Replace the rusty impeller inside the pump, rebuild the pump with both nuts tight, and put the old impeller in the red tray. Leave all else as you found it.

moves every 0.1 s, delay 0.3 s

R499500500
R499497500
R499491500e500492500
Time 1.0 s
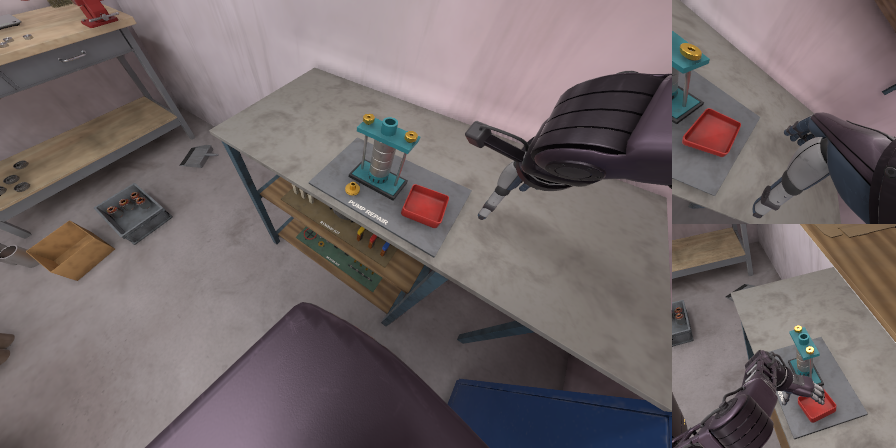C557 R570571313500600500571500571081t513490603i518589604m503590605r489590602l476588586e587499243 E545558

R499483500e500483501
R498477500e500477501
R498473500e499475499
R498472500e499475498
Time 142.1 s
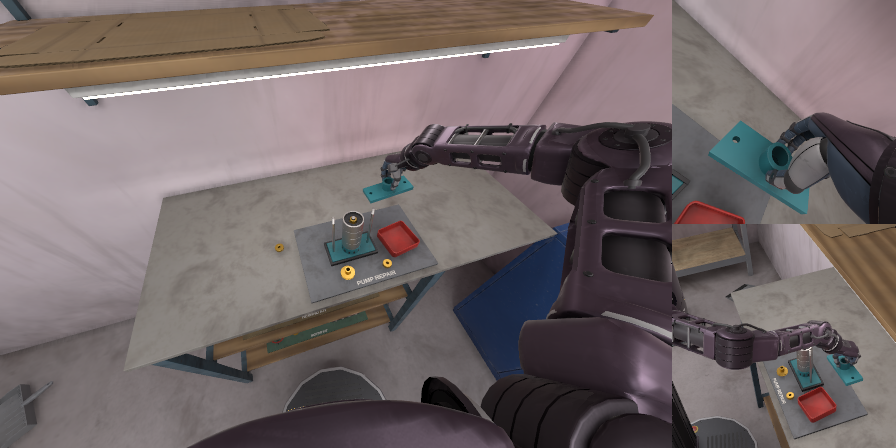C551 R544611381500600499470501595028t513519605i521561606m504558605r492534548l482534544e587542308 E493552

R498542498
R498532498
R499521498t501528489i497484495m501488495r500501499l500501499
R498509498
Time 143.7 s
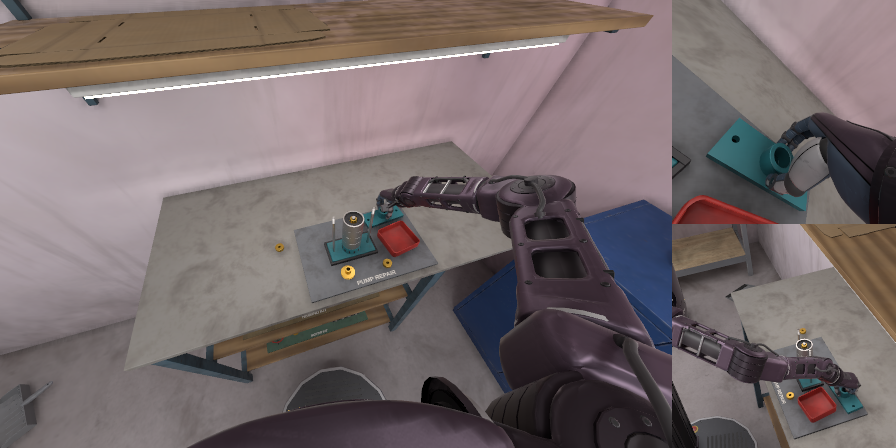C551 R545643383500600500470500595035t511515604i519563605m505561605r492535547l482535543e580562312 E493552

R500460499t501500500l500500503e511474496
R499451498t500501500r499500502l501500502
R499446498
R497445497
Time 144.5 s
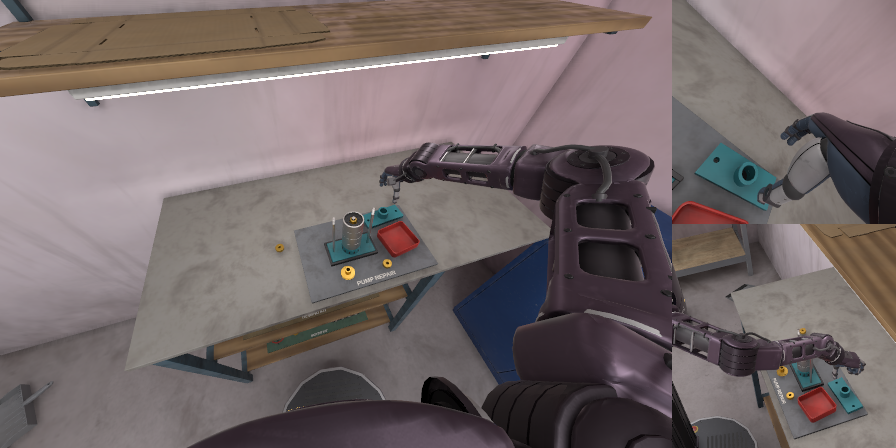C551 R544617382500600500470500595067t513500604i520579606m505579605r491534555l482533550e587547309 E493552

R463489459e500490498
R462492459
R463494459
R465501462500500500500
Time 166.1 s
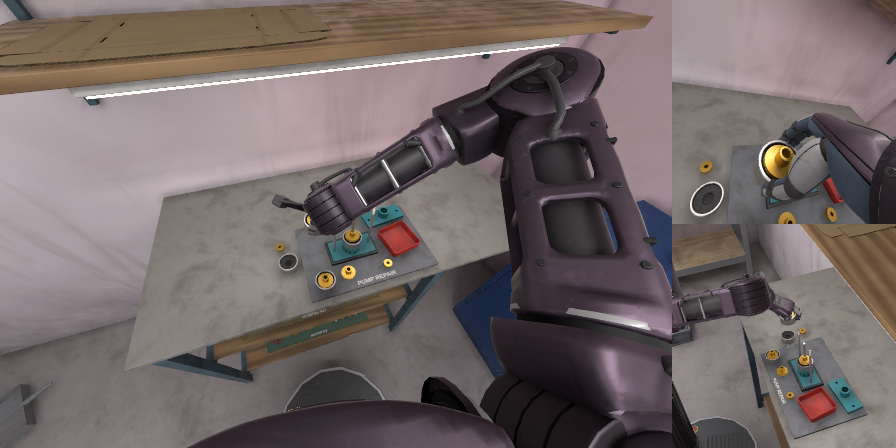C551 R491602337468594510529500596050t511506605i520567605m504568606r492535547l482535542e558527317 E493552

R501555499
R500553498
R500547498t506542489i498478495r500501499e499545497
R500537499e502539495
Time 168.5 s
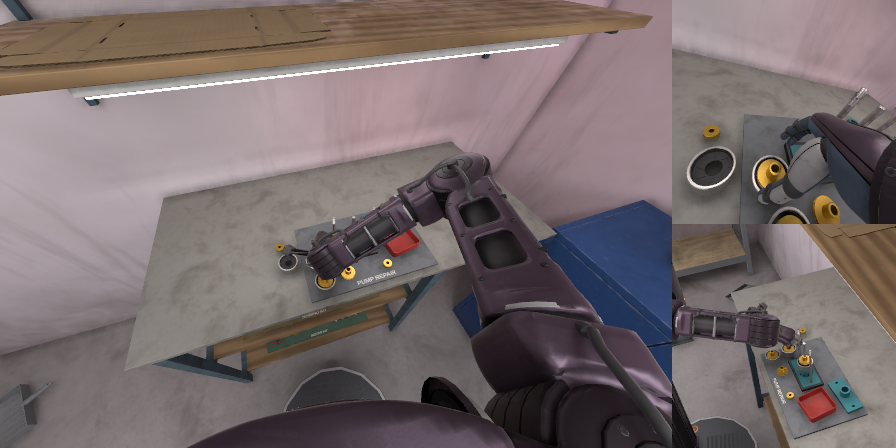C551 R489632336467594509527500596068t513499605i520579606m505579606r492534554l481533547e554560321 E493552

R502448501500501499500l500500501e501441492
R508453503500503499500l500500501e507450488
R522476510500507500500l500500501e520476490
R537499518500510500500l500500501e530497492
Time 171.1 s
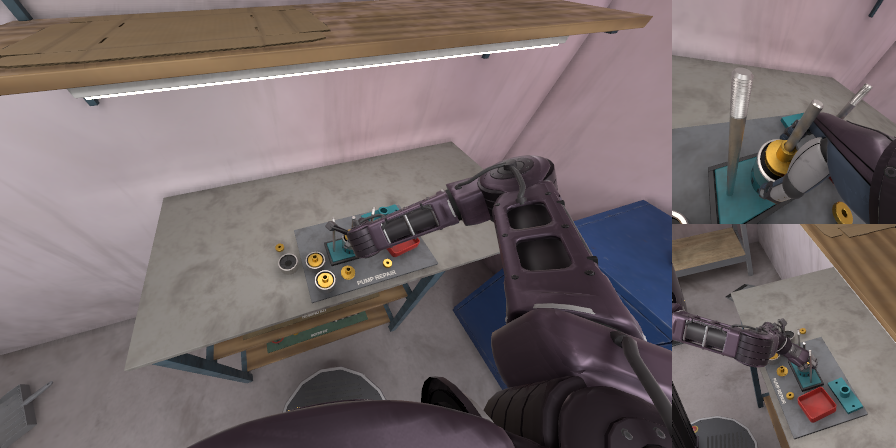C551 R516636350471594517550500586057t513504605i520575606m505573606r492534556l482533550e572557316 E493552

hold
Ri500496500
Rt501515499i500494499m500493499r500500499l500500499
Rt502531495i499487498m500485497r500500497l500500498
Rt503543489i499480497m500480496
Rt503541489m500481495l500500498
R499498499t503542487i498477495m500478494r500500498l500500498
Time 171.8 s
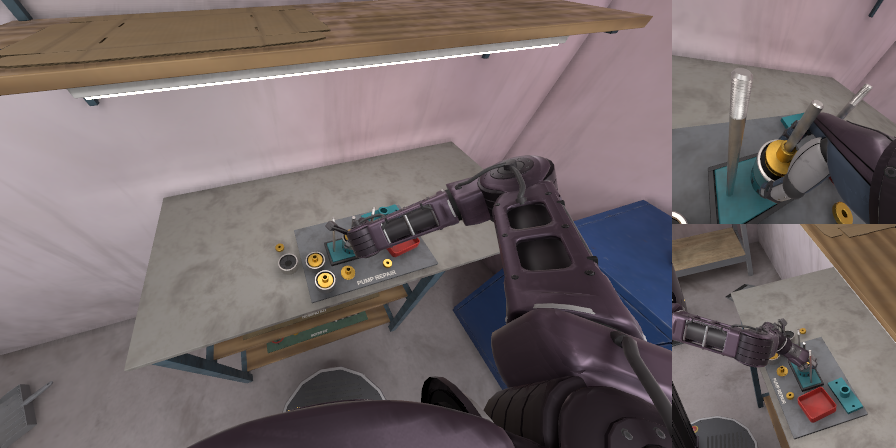C551 R516636350471594517550500586052t513506604i520570605m505570605r492534555l482533550e572557316 E493552

R499495499r500500498
R499491499r500500498l501500498
R499489499
R499488499t504543487r500500498l500500498
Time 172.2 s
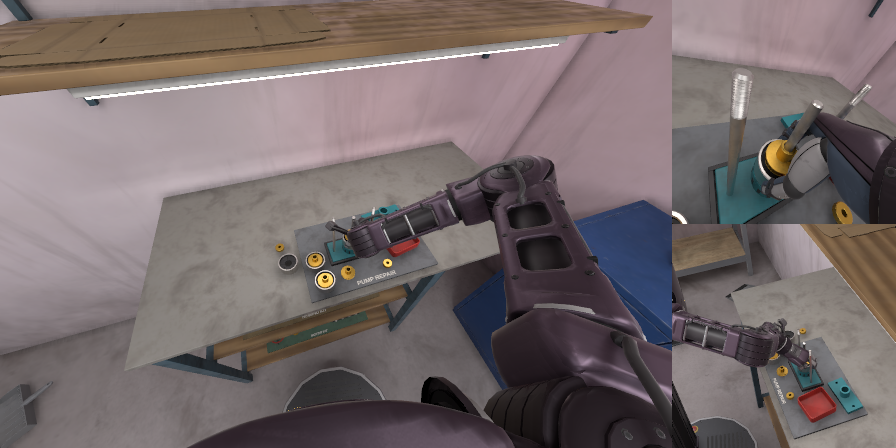C551 R516635350471594517550500586050t513507605i520569605m505570605r492534552l482533547e572557316 E493552

R499486499
R499479499
R499472498t506543487r500501498l500501499
R499469498
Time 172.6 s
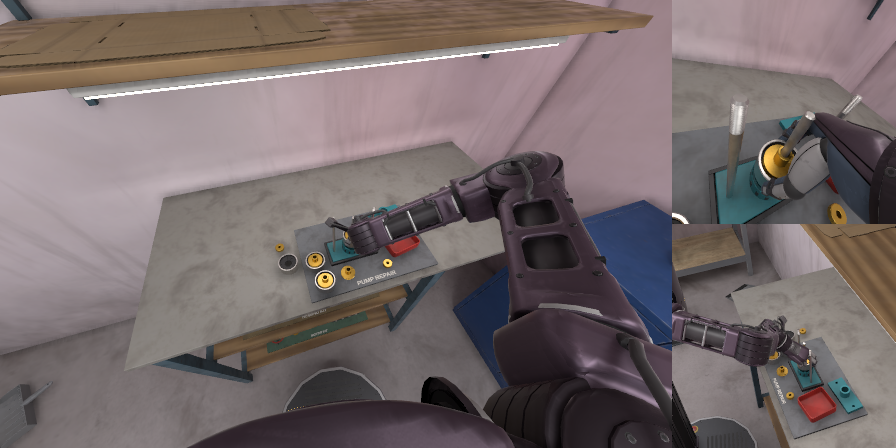C551 R516632350471594517550500586050t511507605i520569605m505570605r492534550l482533545e573555316 E493552

R500466498
R500466498
R500468498e505477496
R499467498t507543486r499501499l500501499e504475496
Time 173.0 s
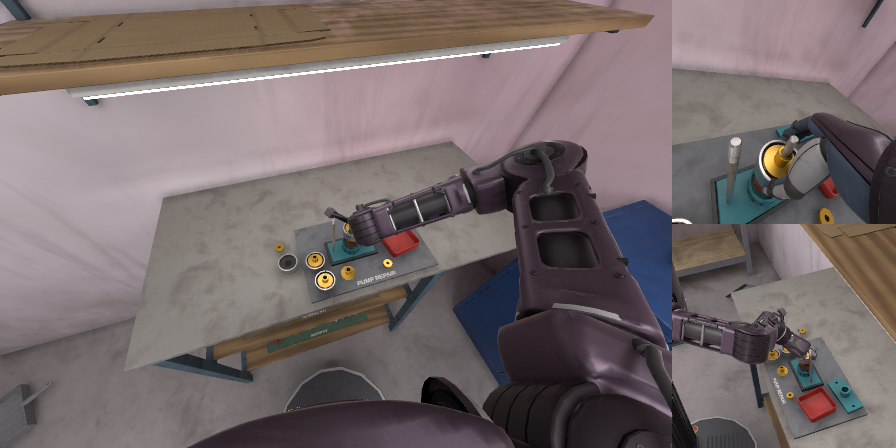C551 R516623350471594517550500586050t511507605i520569605m505570605r492535548l482534544e575550315 E493552

R499463498e504475495
R496457499e498469495
R490455500e491461495
R476469505e472464502
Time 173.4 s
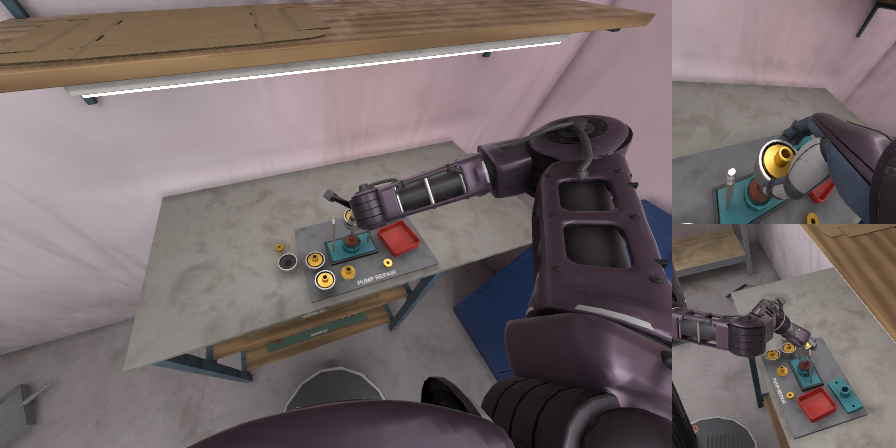C551 R516610350471594517550500586050t512507605i520569605m505570605r492535547l482535543e577542313 E493552

R459491510e455481512
R448506513e447499517
R445512513e447510516
R452518511e452517513
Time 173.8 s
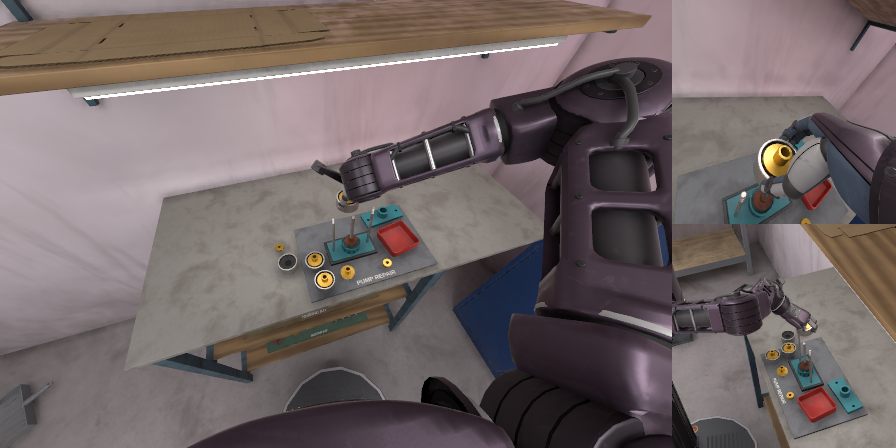C551 R509595352471594517550500586050t515507605i520569605m505570605r491535547l482535543e572528313 E493552

R462529508t502542487r500501500e460526511
R476542504e474536509
R490551501e483543507
R499556500e490542504
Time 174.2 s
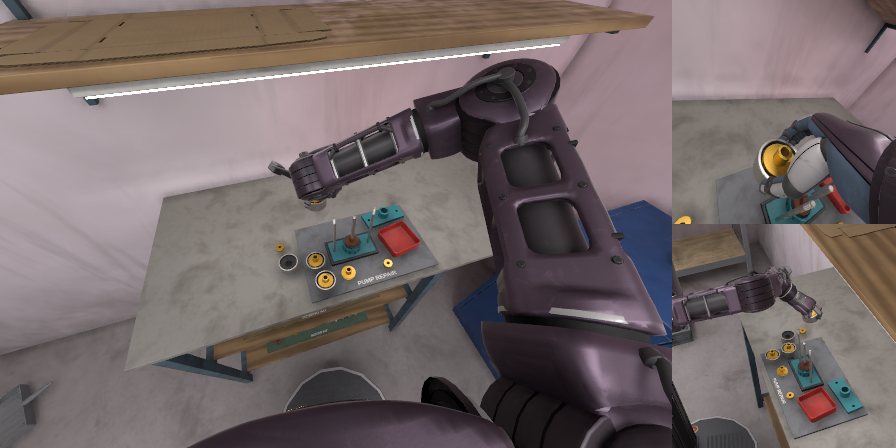C551 R489602357471594517550500586050t515507605i520569605m505570605r491535547l482535543e552530319 E493552

R501557499
R501554498e498551499
R500548498e500550496
R501539498e501541494
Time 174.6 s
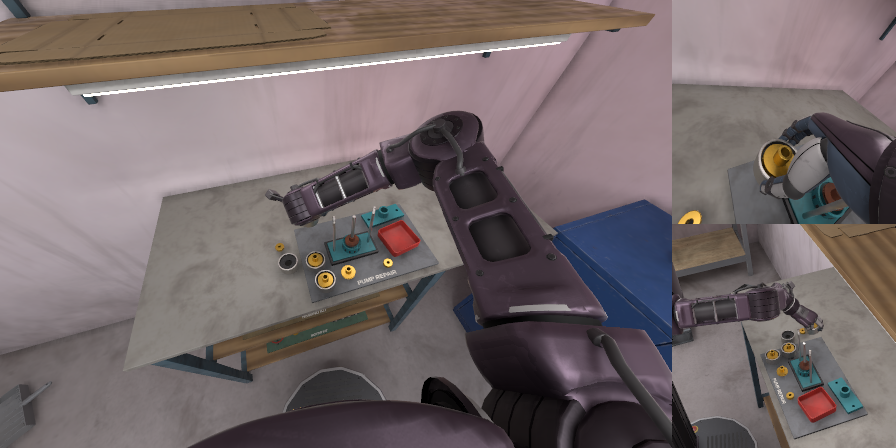C551 R484622358471594517550500586050t514507605i520569605m505570605r491536547l482535543e543544322 E493552

R500527498e502531494
R501513499
R501504499
hold
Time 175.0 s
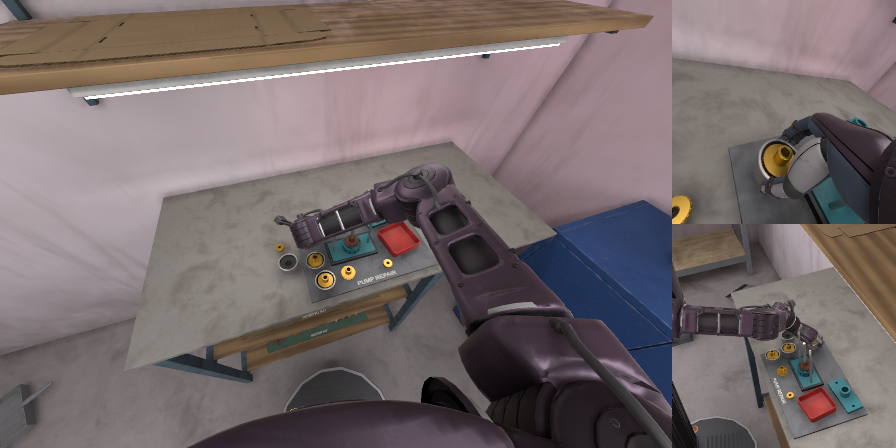C551 R484642358471594517550500586050t514507605i520569605m505570605r491536547l482535543e542564320 E493552

hold
R499500499t501533493i498483498m500483496
Rt500512499i499494499m500494499
Rt500499500i500501500m500501500
Rt500497500i500503500m500503500
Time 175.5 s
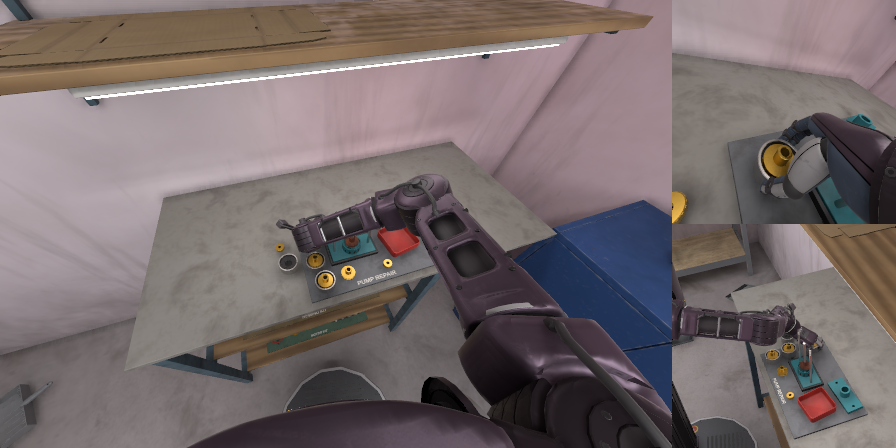C551 R485644358471594517550500586050t514507605i520569605m505570605r491536547l482535543e542569320 E493552

Rt500496499i500505500m500505500
R499498498t500489499i500513500m500513500r500498502l501498502
R499493498t500493500i500509500m500509500r500498503l500499502
R500486499t499498500i500503500m500502500r500498506l500499505
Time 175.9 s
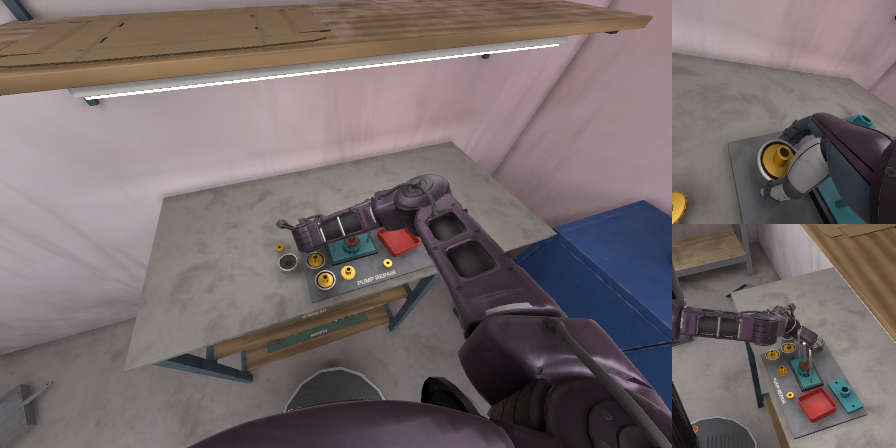C551 R484645358471594517550500586055t514504605i520571605m505572605r491536547l482535543e542569320 E493552

R500474499i500498500l500499503
R499462499t499503500l500500502
R499453499r500500502l500500501e506463505
R499448499r500500502l500500501e500451505
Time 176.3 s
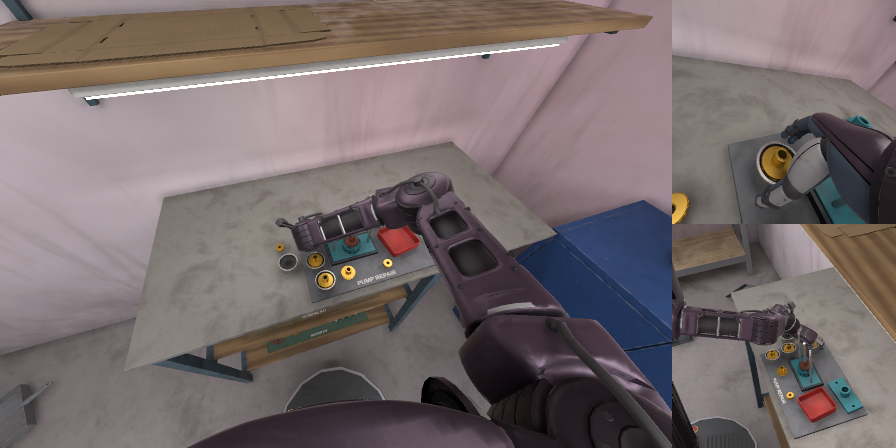C551 R485642358471594517550500586072t513496604i520581606m505581605r491534550l482534545e543567320 E493552

R499446499l500500501
R503448497500501500500l501500501e501447498
R518458494501503501500l501500501e511447494
R534470490501504501500e527463492
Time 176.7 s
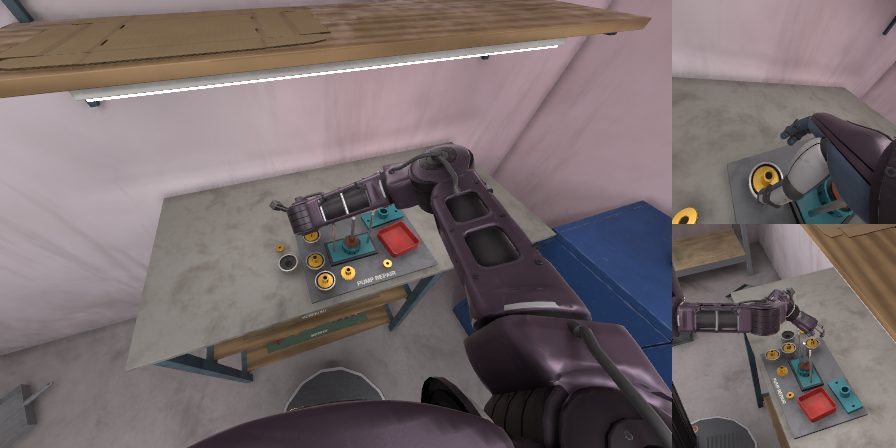C551 R484624358471594517550500586068t512499604i520579606m505579605r491534554l481533548e545553322 E493552

R545481486501505501500l500500501e542481491
R549486486501506502500e546488489
R547491487501506502500e544491487
R540492488501505501500
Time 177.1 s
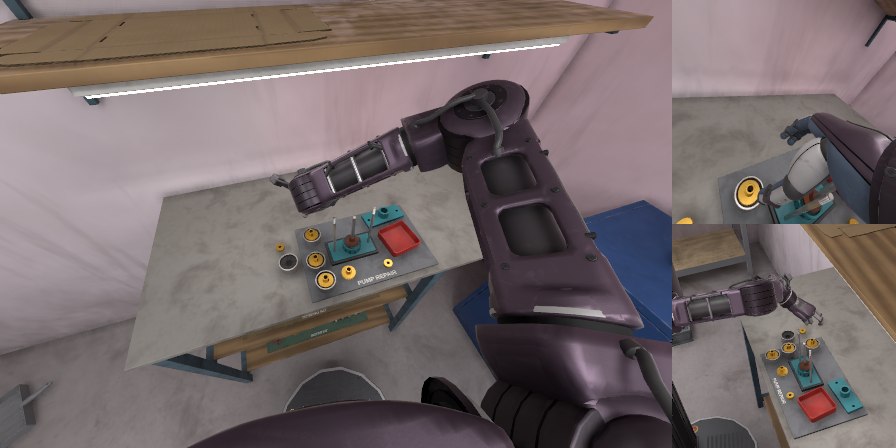C551 R492606356470593519553499585068t512499604i520579606m505579605r492534555l482533549e552534320 E493552

R526497491
R514501495500502500500
R505502498500501500500
hold
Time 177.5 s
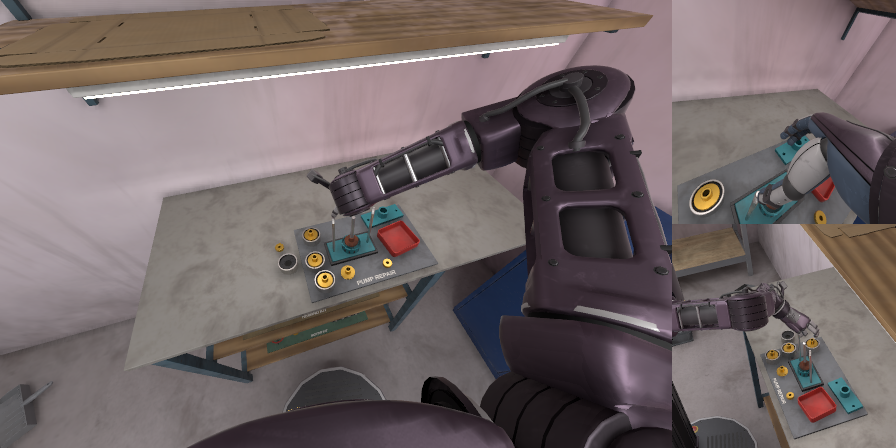C551 R511601351469592523560500580068t512499604i520579606m505579605r491534555l482533550e569530315 E493552

hold
hold
Ri499500500m500499500
Rt500498500i498503500m499488498
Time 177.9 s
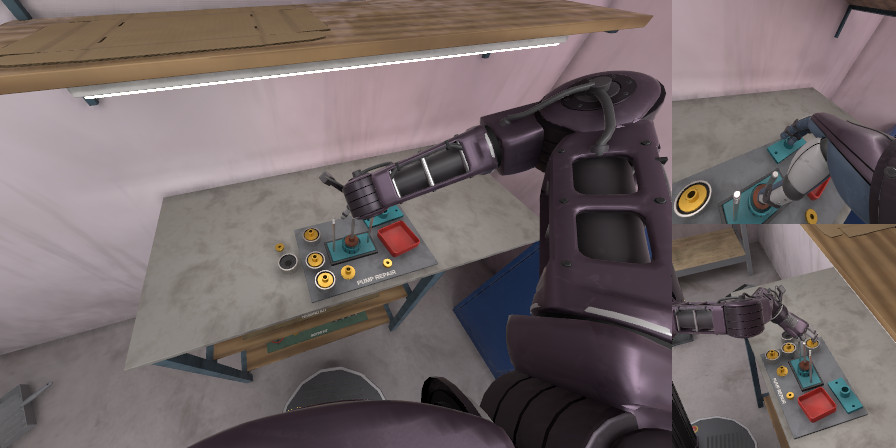C551 R515602350469592524561500579068t512499604i520579606m505579605r492534555l482533550e573531314 E493552

Rt500494500i495506499m499468485
Rt500492500i494508499m500463469
Rt500493499i495506498m501474464
Rm501489476
hold
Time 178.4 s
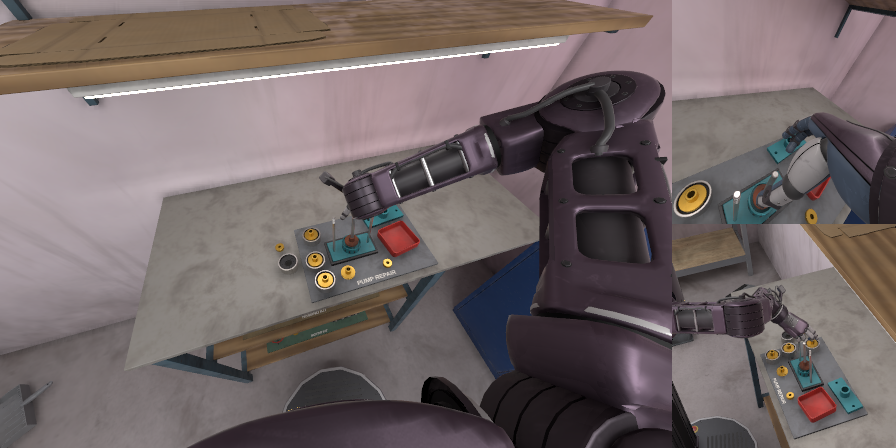C551 R515602350469592524561500579062t512495604i517584605m504555596r492534555l482533550e573531314 E493552

Rm500499495
hold
hold
Rm500500499
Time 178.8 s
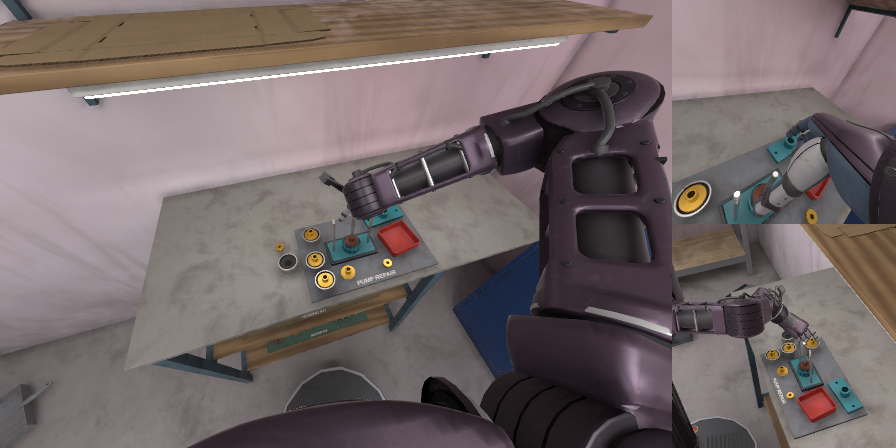C551 R515602350469592524561500579060t512490603i513589603m505537566r491534555l482533550e573531314 E493552

R499502499t501508500i499491499
R499508499t501513496i500482489
R499515499t500515489i500483488
R499522499t500512488i501490490
R499527499e494516506
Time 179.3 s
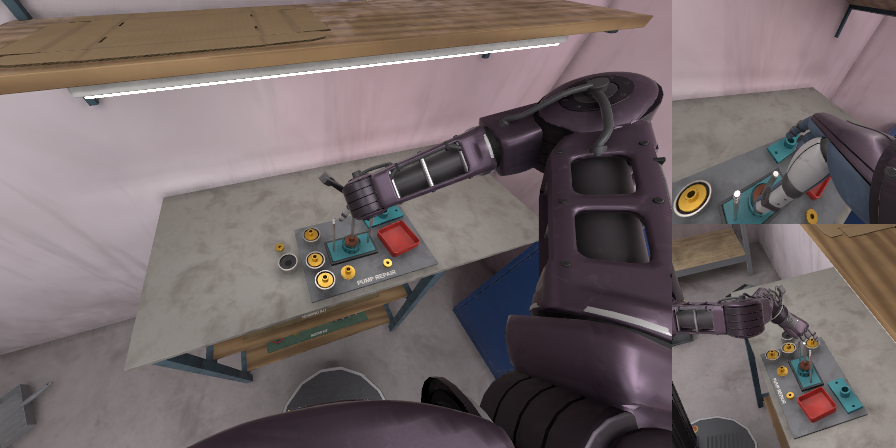C551 R515602350469592524561500579052t513495604i512582603m505537563r491534555l482533550e573531314 E493552

R499529499t500504496e493517506
R499528499t499501500i500497499e493519505
R499528499t500507500i501491498m500500498r500500499l501500499e496520504
R499528499t500502499i499500500m500499500r500500501l500499500e498522503
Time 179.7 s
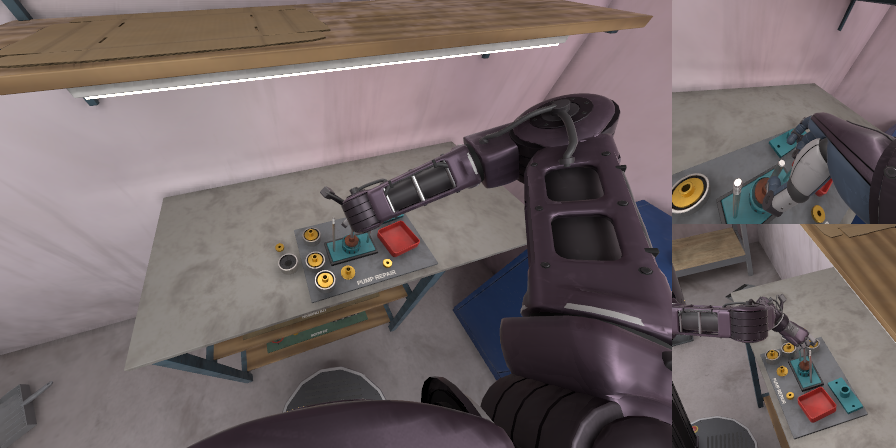C551 R515612350469592524561500579030t513509592i513568591m505537563r492534555l482533550e571537316 E493552

R499528499i499503501e500528502
R500528499t500498499i499505501m500500501r500500501
R500527499e501527499
R499522498e501524498
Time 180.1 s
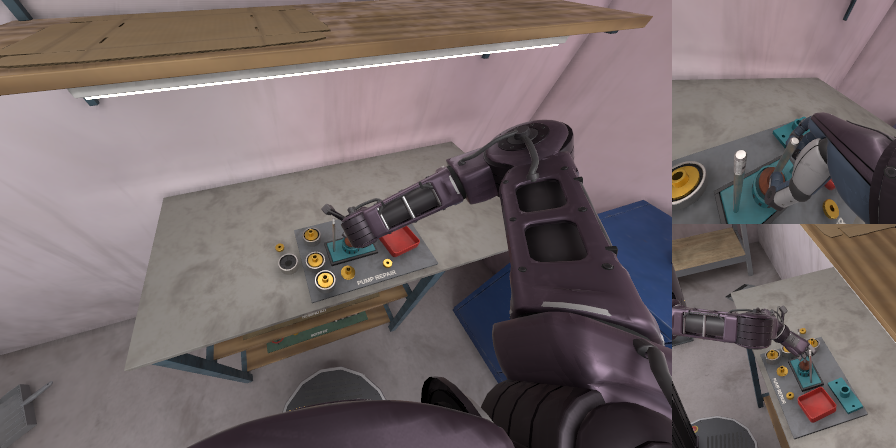C551 R515625351469592524561500579024t513513591i513564591m505536562r492533555l482533549e569545318 E493552

R499515499e503520497
R499509499
hold
R499501499
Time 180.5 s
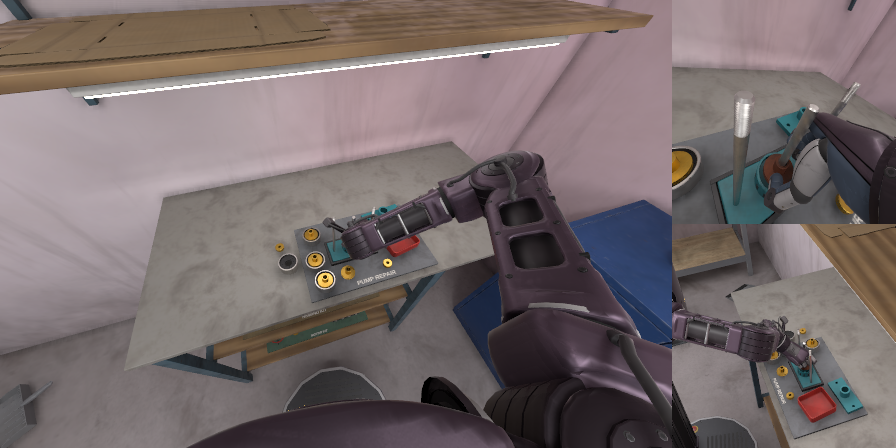C551 R515635350469592524561500579027t513512590i513567591m505537563r492533556l482532550e569557317 E493552

hold
hold
hold
R500503499
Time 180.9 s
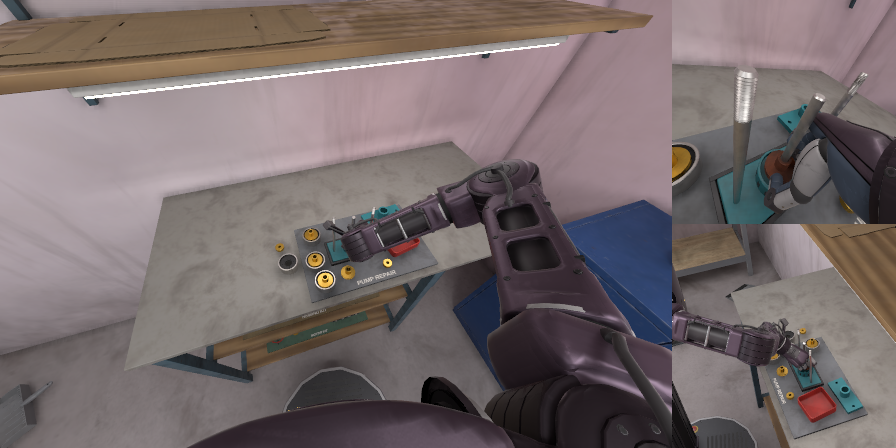C551 R515637351469592524561500579027t513512590i513567591m505537563r492533556l482532550e569560317 E493552

R500507498
R500510498
R499510499e502512497
R499509500e504513496
R499507499e503510497
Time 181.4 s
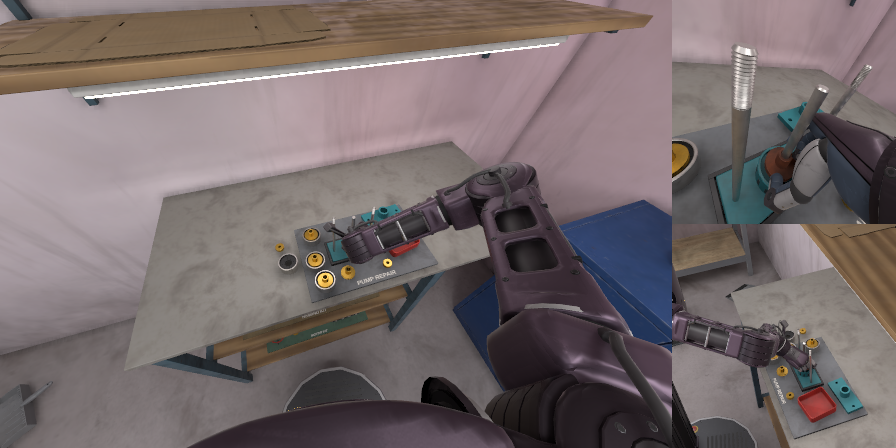C551 R515639350469592524561500579027t513512590i513567591m505537563r492533556l482532550e569561317 E493552

R499504499e502506498
hold
hold
hold
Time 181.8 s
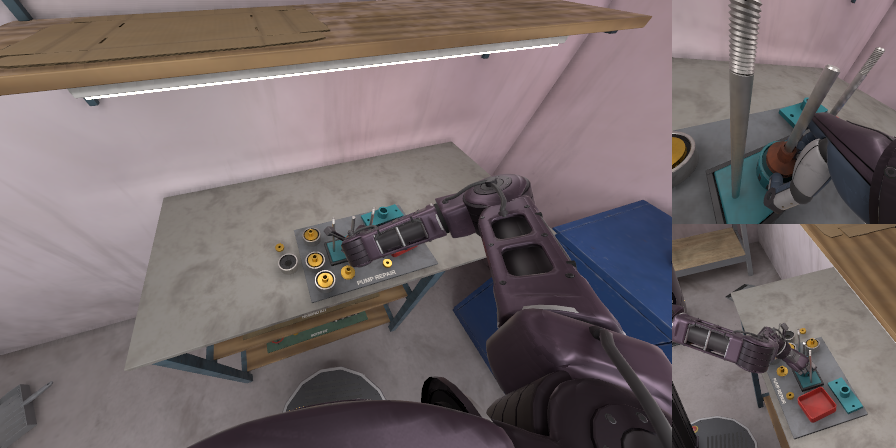C551 R515642350469592524561500579027t513512590i513567591m505537562r492533556l482532550e570565316 E493552

Rt500504500i500495500
hold
Ri500495500
Rr500500499
Rt500512498i502487496m500500498r500500498l501501499
Rt501520494i504480491m500500497r500500497l501501498
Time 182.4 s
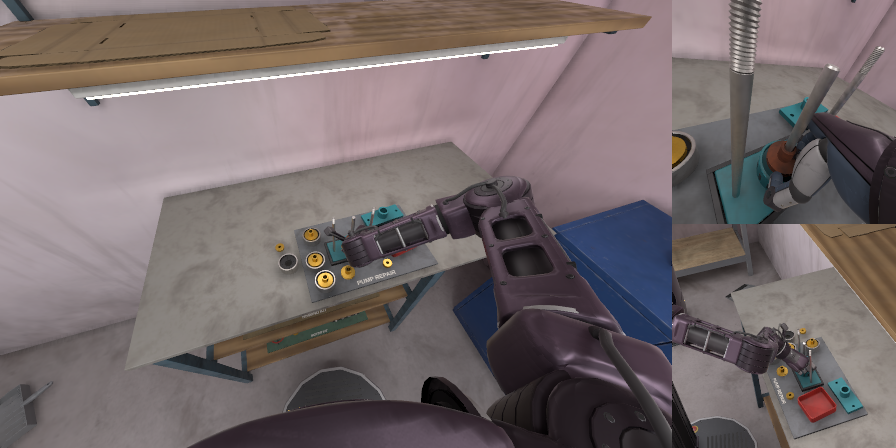C551 R515642351469592524561500579024t514514590i513564592m505537562r492533556l482532550e570566316 E493552

R499501499t502523493i504478489
R499498499t502523493i504477489m500500497r500500497l501500498
R499495500t502524492l500500498
R499493500t502522492i504479490m500500497r500500498
R499488499t502523491r500500498l500500498
R499483499t504524490i501478489m500500497r500500498
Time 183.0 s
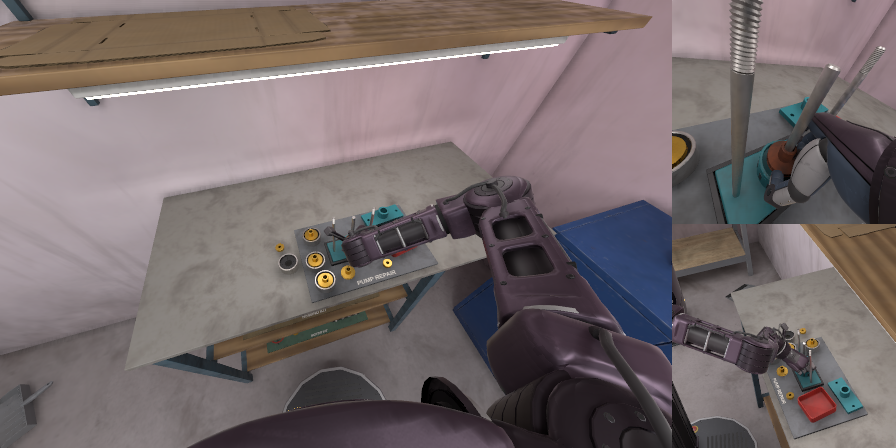C551 R515642350469592524561500579022t514515591i514563591m505537559r492533553l482533548e570566316 E493552

R499478499r500500498l500501498
R499472499m500500498r500501498e505482501
R499469499e506479501
R500465498t505524489i503477488m500501498r500501499l500501499e507476500
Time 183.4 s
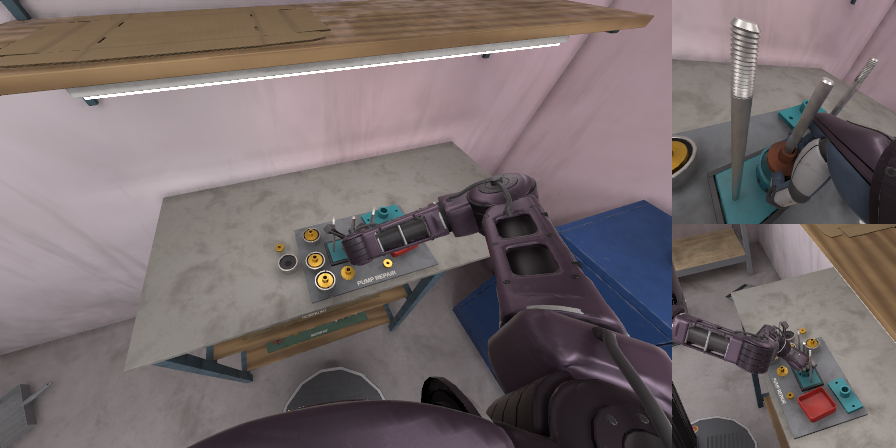C551 R515639350469592524561500579022t512515592i515562592m505537556r492533550l482533545e571564315 E493552

R500464498
R499465499
R499464499
R499460499t506524490i498477487r500501499
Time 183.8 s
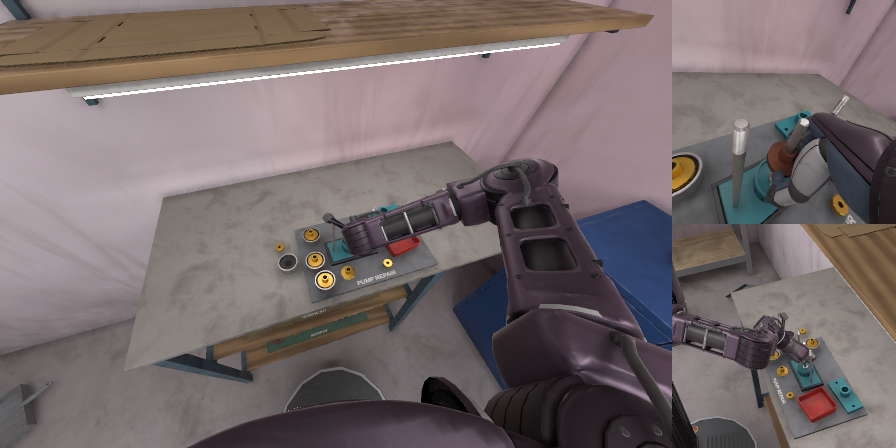C551 R515628350469592524561500579022t512516592i516563592m505537554r492534548l482535544e573557315 E493552

R506457500500498500500e510461493
R518458502500494500500e526464483
R534472503500489500500e543479471
R547495507500485500500
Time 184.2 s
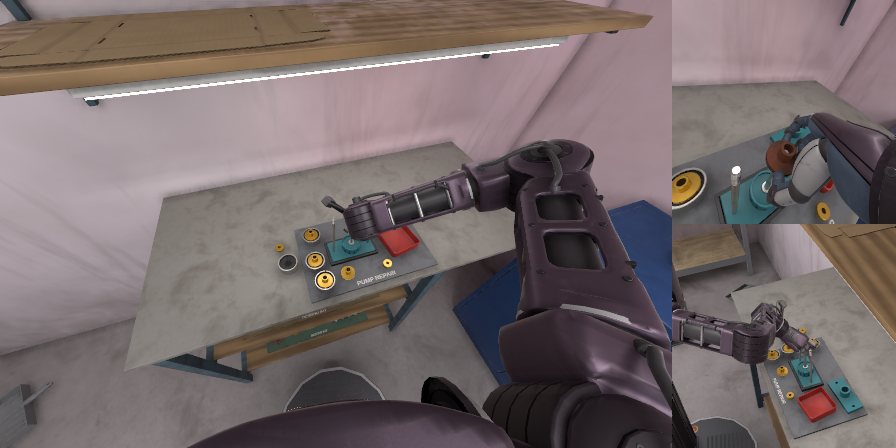C551 R515615350469592524561500579022t512516592i519562592m505538553r492535548l482535543e575548315 E493552

R554508509499483500500t503524490i502478489r499501500
R556510509500482500500e550516452
R547511507500484500500e537518459
R536519505500488499500e524519471
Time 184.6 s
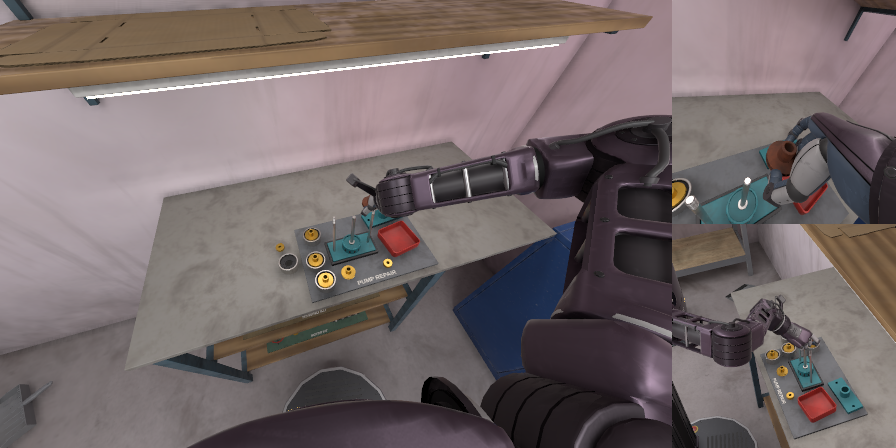C551 R528603353466592520549500587022t515516591i516562592m505538553r492535547l482535543e591539305 E493552

R522525503500493499500
R509528502
R501529501500499500500
R498529500t500519493i503482492r500500499l500500499
